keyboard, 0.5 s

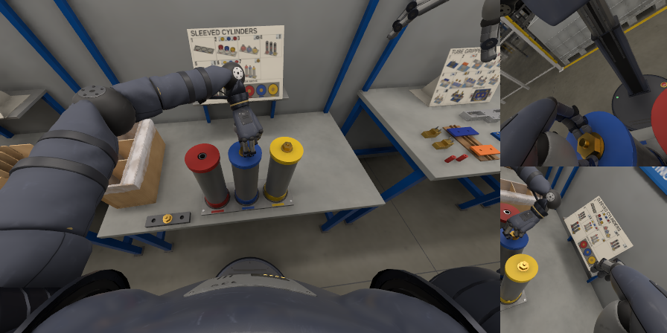R 359 137 379, 0 100 -1, -70 1 71, 96, tips 15 -32 111, 21 124 112, 4 125 112, -12 126 109, -30 121 88. L -18 436 378, 1 100 0, -42 1 91, 27, tips 15 -26 124, 24 -68 125, 6 -67 125, -10 -43 56, -22 -42 50. Base. Head 0 55. Camera 1505, 0 82 57, 100 0 0

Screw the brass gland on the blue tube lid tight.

L> a1 r1 w1 e34 x15
